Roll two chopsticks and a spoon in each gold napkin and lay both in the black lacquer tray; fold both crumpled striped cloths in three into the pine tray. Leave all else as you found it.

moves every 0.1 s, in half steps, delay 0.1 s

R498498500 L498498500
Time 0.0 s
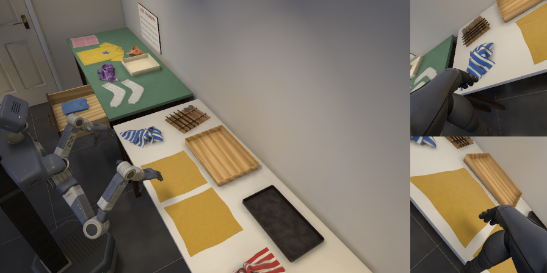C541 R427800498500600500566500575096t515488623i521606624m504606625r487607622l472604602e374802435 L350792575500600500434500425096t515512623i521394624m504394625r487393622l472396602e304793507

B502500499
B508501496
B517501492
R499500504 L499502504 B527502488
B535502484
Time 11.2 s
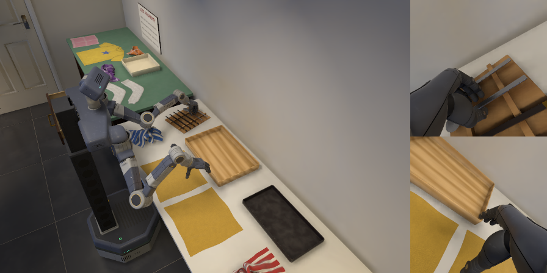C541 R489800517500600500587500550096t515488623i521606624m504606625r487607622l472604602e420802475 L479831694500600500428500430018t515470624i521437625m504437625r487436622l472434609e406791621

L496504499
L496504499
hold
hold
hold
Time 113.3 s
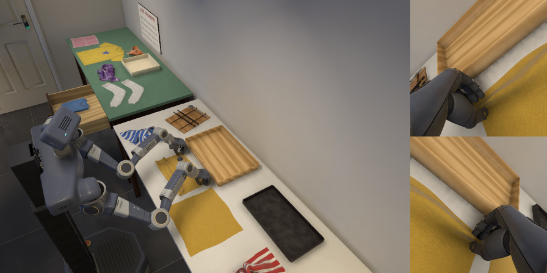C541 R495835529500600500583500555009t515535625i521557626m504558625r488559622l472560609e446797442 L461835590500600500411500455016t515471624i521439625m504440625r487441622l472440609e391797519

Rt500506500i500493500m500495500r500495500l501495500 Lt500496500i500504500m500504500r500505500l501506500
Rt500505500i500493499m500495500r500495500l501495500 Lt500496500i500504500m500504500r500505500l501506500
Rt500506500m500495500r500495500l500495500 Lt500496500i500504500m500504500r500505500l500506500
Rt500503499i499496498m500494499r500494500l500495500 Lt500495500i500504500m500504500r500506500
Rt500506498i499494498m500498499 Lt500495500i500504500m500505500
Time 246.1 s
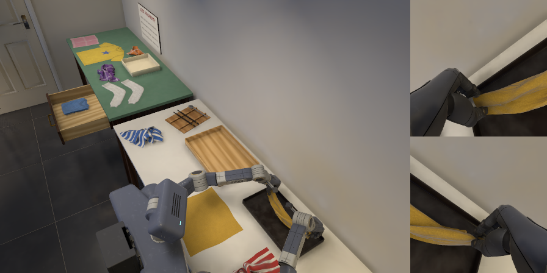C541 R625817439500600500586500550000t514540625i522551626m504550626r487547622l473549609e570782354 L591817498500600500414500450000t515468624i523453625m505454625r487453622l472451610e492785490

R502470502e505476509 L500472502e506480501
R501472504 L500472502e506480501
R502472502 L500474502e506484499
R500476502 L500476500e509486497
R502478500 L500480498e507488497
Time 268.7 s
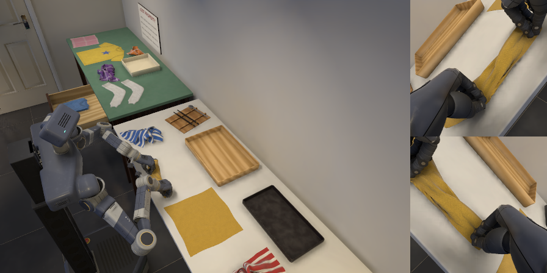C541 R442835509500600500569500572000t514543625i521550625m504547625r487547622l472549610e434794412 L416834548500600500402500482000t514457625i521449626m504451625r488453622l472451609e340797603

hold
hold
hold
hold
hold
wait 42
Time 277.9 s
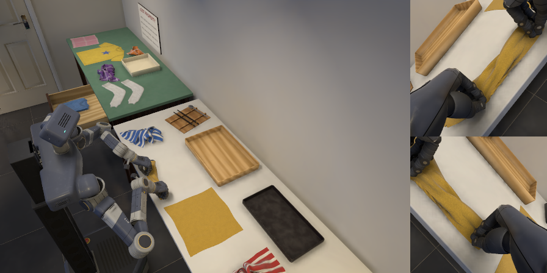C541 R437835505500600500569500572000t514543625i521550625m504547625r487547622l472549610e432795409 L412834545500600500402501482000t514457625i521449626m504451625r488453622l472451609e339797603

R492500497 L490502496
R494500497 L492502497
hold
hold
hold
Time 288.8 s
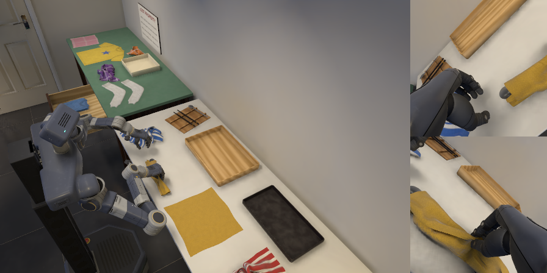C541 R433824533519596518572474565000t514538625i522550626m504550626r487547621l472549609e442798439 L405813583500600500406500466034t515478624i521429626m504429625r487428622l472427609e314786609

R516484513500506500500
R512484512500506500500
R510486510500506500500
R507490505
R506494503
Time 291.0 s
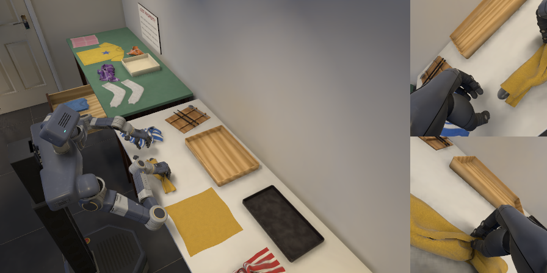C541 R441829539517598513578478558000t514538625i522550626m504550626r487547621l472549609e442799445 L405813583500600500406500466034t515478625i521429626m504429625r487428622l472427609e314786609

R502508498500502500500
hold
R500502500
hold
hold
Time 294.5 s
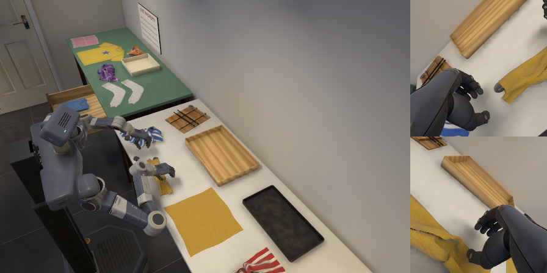C541 R444821529518597513578478558041t515519624i521574625m504574625r488575622l472577609e442796436 L405813582500600500406500466034t515478625i521429626m504429625r487428622l472427609e314786609

R515496448502498498500e479498432
R513498447501498496500 L498500498
R512496453501498496500
R513496460502498498500
R509498469
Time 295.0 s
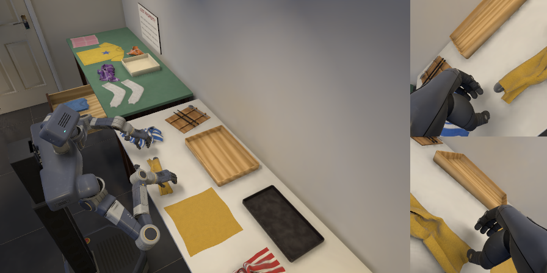C541 R449820515520597515576475559041t515519624i521574625m504574625r488575622l472577609e437796418 L405813582500600500406500466034t515478625i521429626m504429625r487428622l472427609e314786609

R505500481
R502498490
hold
hold
hold
R496500499500502500500t500504500i500496500m500495500r500495500l500495500
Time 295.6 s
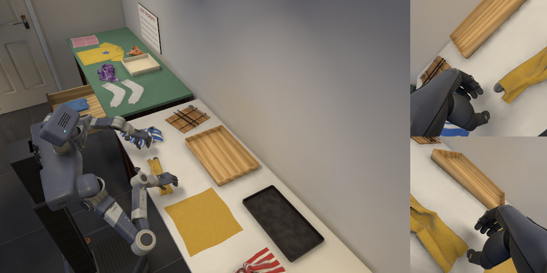C541 R450820512520597516576474560041t515519624i521574625m504574625r488575622l472577609e433795412 L405813582500600500406500466034t515478625i521429626m504429625r487428622l472427609e314786609

R492502499500504500500
R488504500498508502500t500504500i500496500
R484504499497512504500t500501500i501500500m500499500r500498500
R480506499497516504500t500505499i500498499m500498499
R476506498497518504500t500502500i500499500m500499500e514508537
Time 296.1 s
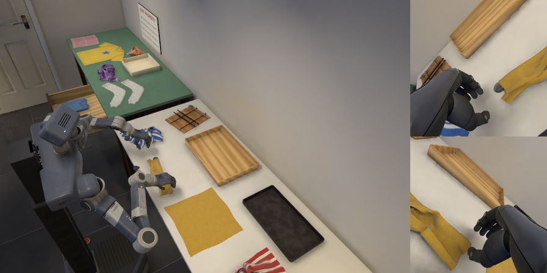C541 R447821512519597513581477554032t515523624i521570625m504569625r488570622l472572609e435797415 L405813582500600500406500466034t515478625i521429626m504429625r487428622l472427609e314786609

R474508500497518506500t500504500i500497500m500498500
R474510498497518508500t501510498i500494499m500497499
R476510498495518505500t500502500i500499500m500499500
R476510498495518505500t499496501i500502501m500502501
R478512498497516506500m500502501
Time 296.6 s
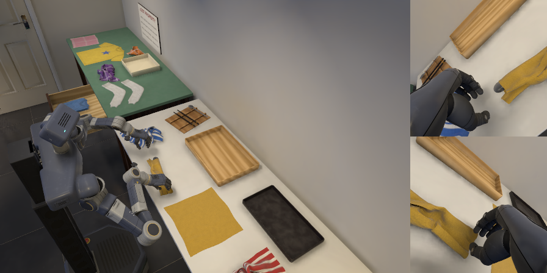C541 R441824511516598507590482540022t516530623i521566625m504567625r488569622l472572609e437801426 L405813582500600500406500466034t515478625i521429626m504429625r487428622l472427609e314786609

R482512499499514504500
R488512498500510502500t500499500
R492512499500506502500
R496514499
R498516498
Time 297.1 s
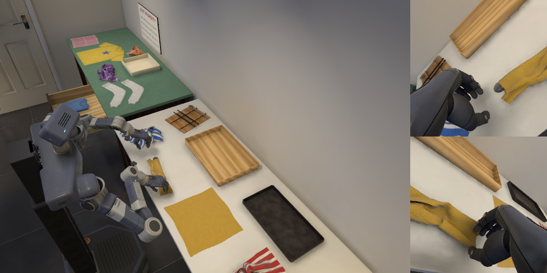C541 R437827511514599505594486531029t515525624i521568626m504568626r488569622l472572609e437805433 L405813582500600500406500466034t515478624i521429626m504429625r487428622l472427609e314786609

R498516498e499500494
R498518498e499498496
R498518498
R498516498
R498512500
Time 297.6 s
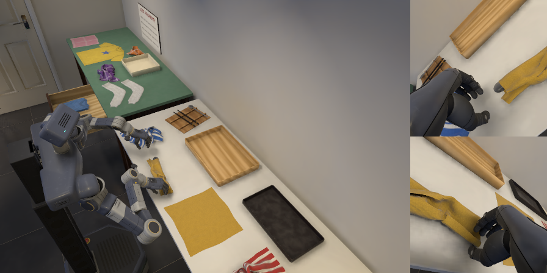C541 R437832511514599505594486531029t515525624i521568626m504568626r488569622l472572609e436805431 L405813582500600500406500466034t515478625i521429626m504429625r487428622l472427609e314786609

R500508500
hold
R498500498
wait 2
Rt500504500i500495500m500495500r500496500l500495500
Rt500505500i500494500m500494500r500495500
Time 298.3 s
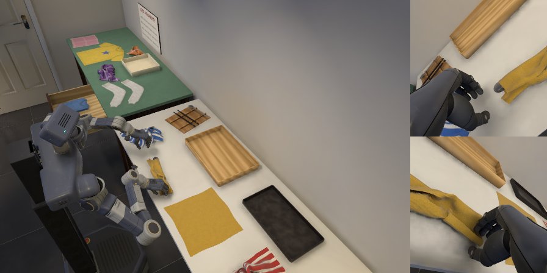C541 R437834511514599505594486531029t515525624i521568626m504568626r488569622l472572609e435806430 L405813582500600500406500466034t515478625i521429626m504429625r487428622l472427609e314786609

Rt500505500i500494500m500494500r500495500l500495500
Rt500504500i500494500m500494500r500495500l501495500
Rt500504500i500494500m500494500r500495500l501495500
Rt500504500i500493499m500494499r500495500l500495500
Rt500504500i500493499m500494499r500495500l500496500
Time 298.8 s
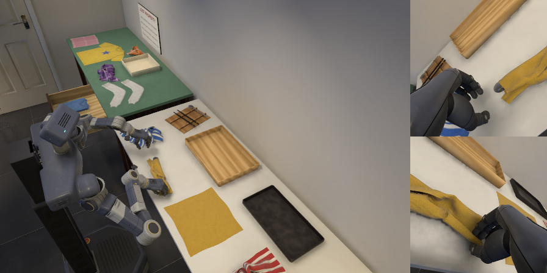C541 R437834511513599505594486531013t515532624i521559626m504559626r488562622l473564609e435806430 L405813582500600500406500466034t515478625i521429626m504429625r487428622l472427609e314786609

Rt500504500i500494500m500495500r500495500l500496500
Rt500505500i500496500m500495500r500495500l500495500
Rt500505500i500494499m500495500r500495500
Rt500505500i500494499m500495500r500495500l500495500
Rt500506500m500495500r500495500l500495500
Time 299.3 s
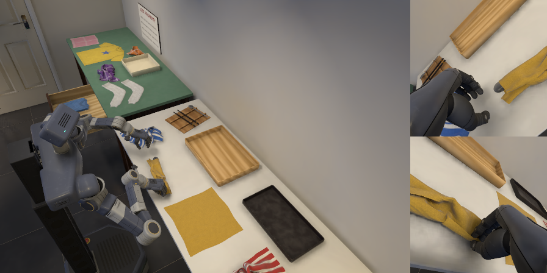C541 R437834511513599505594486531000t515537625i521551626m504551625r488554622l472557609e435806430 L405813582500600500406500466034t515478625i521429626m504429625r487428622l472427609e314786609

Rt500508499r500495500l500495500
Rt500507498m500498499l500495500
Rt501513496i499494498m500497498
Rt501517495i499492497m500496498
Rt501517495
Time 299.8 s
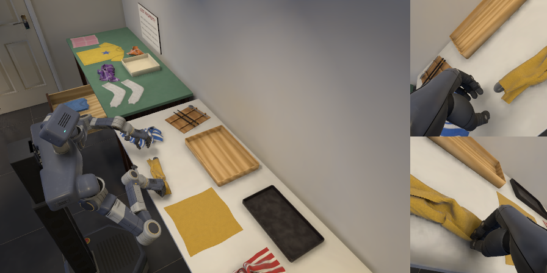C541 R437834511514599505594486531000t515537626i522549625m504547626r488547622l472549609e435806430 L405813582500600500406500466034t515478625i521429626m504429625r487428622l472427609e314786609

hold
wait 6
R498498498t502521492i498489495m501495497
R498494498t502524491i497488495m501494497
R498490498i497487495
R498486498500498500500
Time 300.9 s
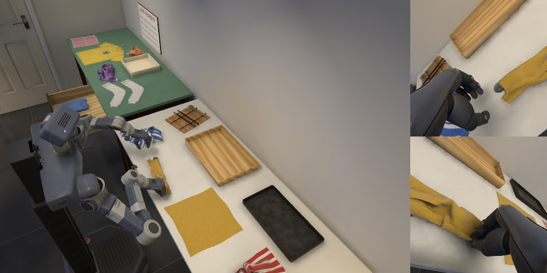C541 R437833511513599505594486531000t514539626i521550626m503547626r488547622l472549609e435806430 L405813582500600500406500466034t515478624i521429626m504429625r487428622l472427609e314786609

R496482497t503524491
R496480497
R496480499500498500500
R496480497
R496478497500496500500
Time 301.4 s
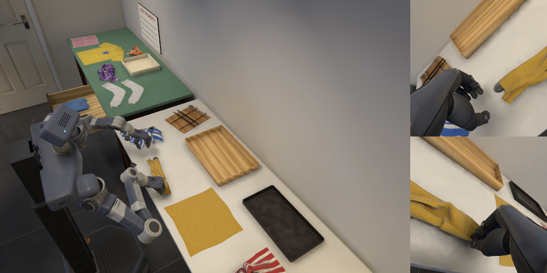C541 R436828511513599505593486533000t514538626i521549625m503547626r488547622l472549609e436805432 L405813582500600500406500466034t515478625i521429626m504429625r487428622l472427609e314786609

R498478498
R500478500500496500500
R502478500500496500500e511486504
R506476503500494500500
R509474506500494500500
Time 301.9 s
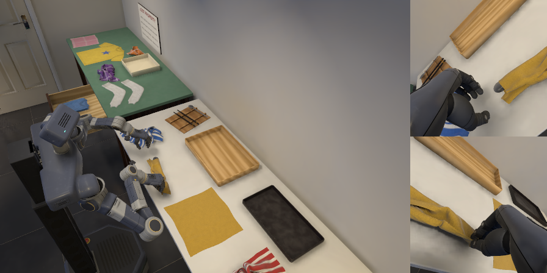C541 R437823511513599505592486536000t514538626i521549625m503547626r488547622l472549609e438803433 L405813582500600500406500466034t515478625i521429626m504429625r487428622l472427609e314786609

R511472508500492500500
R513470508500492500500
R513472508500490500500
R514472511500490500500
R514474511500492500500
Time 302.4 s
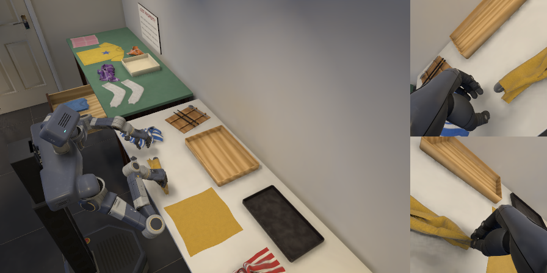C541 R440815514512599506589486544000t514538626i521549625m503547626r488547622l472549609e441799433 L405813582500600500406500466034t515478625i521429626m504429625r487428622l472427609e314786609

R513476508500492498500
R511478508502492498500
R509482506502494500500
R508488503500496500500e507486497
R506492503
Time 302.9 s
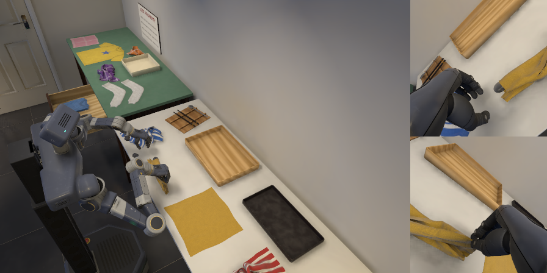C541 R444810516512599507586486549000t514538626i521549625m503547626r488547622l472549609e442796434 L405813582500600500406500466034t515478625i521429626m504429625r487428622l472427609e314786609

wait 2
R498498498
hold
Lt500496500i500504500m500503500r500504500l500504500
R498498498500498500500 L501498496t500494499i500504499m500502499
L501500492500500498500t500497500i500503500m500503500e502494502
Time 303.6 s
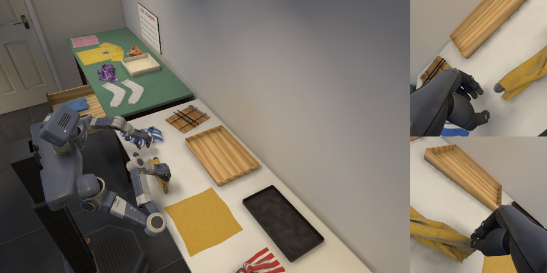C541 R444809517512599507586486550000t514538626i521549625m503547626r488547622l472549609e443794434 L405813582500600500406500466030t515476624i521431626m504431625r487430622l472429609e314786609

R496498497500496500500 L502500486503500494500t500496500i500502500m500501500e502498500
R497496495500494500500 L501500480503500492500t500501500i500501500m500501500
R497496495500492500500 L502500474503500492500t500501500
R497494495500490500500 L505502470504500490500
R495494495500488500500 L508502465504500489500i500499500
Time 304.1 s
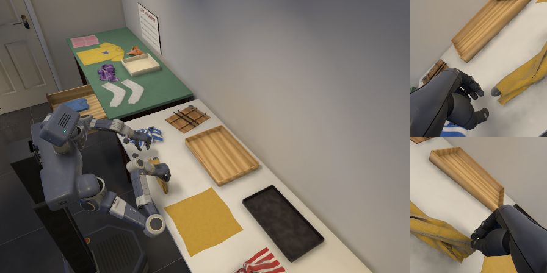C541 R444808516512599507583486555000t514538626i521549625m503547626r488547622l472549609e443794432 L406813578506600502406506466025t515474624i521433625m504432625r487432622l472430609e315787609

R495494495500486500500 L508502463504500487500
R495494495502486500500 L509504461507500485500
R495492495502486500500 L509504459507500485500
R493492495500484500500 L509504457505500485500e525518494
R493492495500484500500 L510504455505500485500
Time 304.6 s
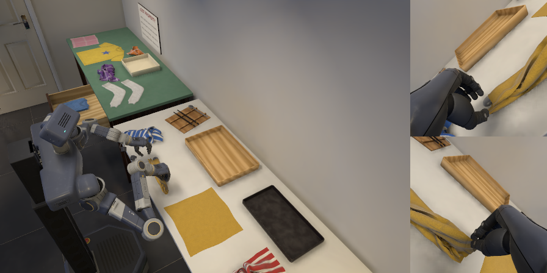C541 R443807515510599509575486565000t514538626i521549625m503547626r488547622l472549609e441795427 L409814568519598507408520466026t515474624i521433625m504432625r487432622l472430609e319793607

R495492493500484500500 L510504455507500485500
R495494495500484500500 L510504455507500485500
R495494495500484500500 L508504455505500485500
R493492495502484500500e491496480 L509504457505500485500
R495492495502486500500 L509504459507500485500
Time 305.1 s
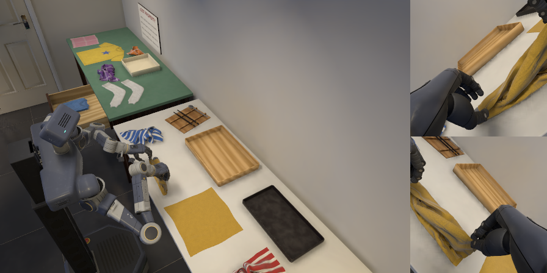C541 R441805514509599511564486575000t514538626i521549625m503547626r488547622l472549609e439795422 L413815556533594512412535467026t515474624i521433625m504432625r487432622l472430609e328799604

R495494495500488500500 L506504463507500485500
R495496495500488500500 L506504466504500487500
R495496495500488500500 L507502471504500489500
R496496497500490500500 L506502475504500490500
R496496497500494500500 L504502478503500492500e522504492
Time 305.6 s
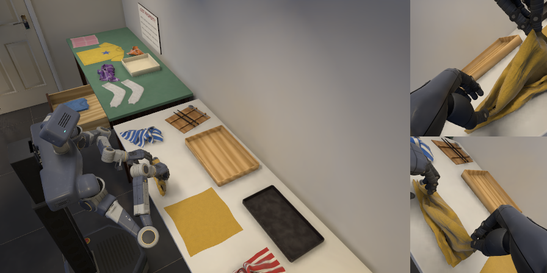C541 R440804513508599512555486582000t514538626i521549625m503547626r488547622l472549609e437795418 L416816547544588516417547470026t515474624i521433625m504432625r487432622l472430609e337804599

R496496497500496500500 L500502486e515500496
R498498500500496500500 L499500492500500498500e507502497
R498498500 L499500496500500498500e502502498
hold
hold
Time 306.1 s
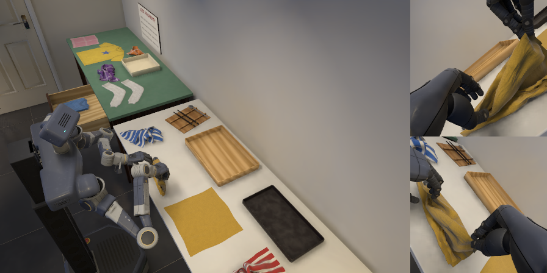C541 R440803513507599512552486584000t514538626i521549625m503547626r488547622l472549609e437795417 L416817544547587517419550470026t515474624i521433625m504432625r487432622l472430609e340806597

hold
hold
hold
L498498502
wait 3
L498500498500500498500
L501502496501500496500
L503504492501498494500
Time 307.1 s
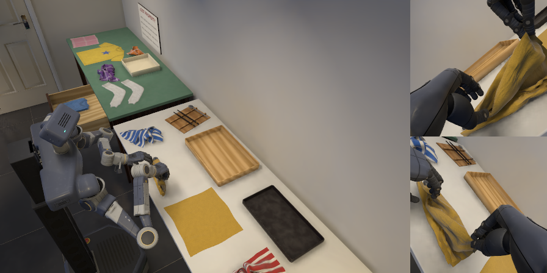C541 R440803513507599512552486584000t514538626i521549625m503547626r488547622l472549609e437795417 L416817544547586518419551470026t515474624i521433625m504432625r487432622l472430609e340805598

L504506489503496492500
L504508487503496492500
L506510487504496490500
L506510487504496489500
L507510485504496489500
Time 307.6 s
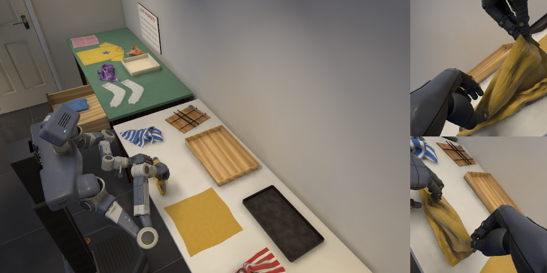C541 R440803513507599512552486584000t514538626i521549625m503547626r488547622l472549609e437795417 L418819542553582521424557469026t515474624i521433625m504432625r487432622l472430609e343808595

L506512487504496490500
L506512489503496492500
L505510493503496494500
L505512495503498496500
L505514497
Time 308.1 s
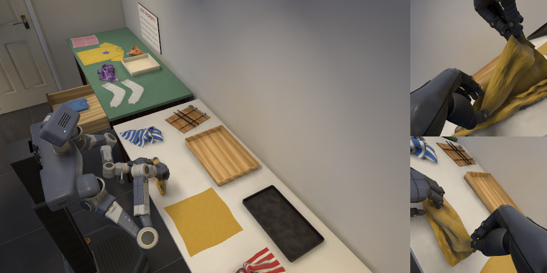C541 R440803513507599512552486584000t514538626i521549625m503547626r488547622l472549609e437795417 L421821539558577526430564468026t515474624i521433625m504432625r487432622l472430609e346811591

L508514501
L509516506
L513518506
L513518506e503494505
L513516506
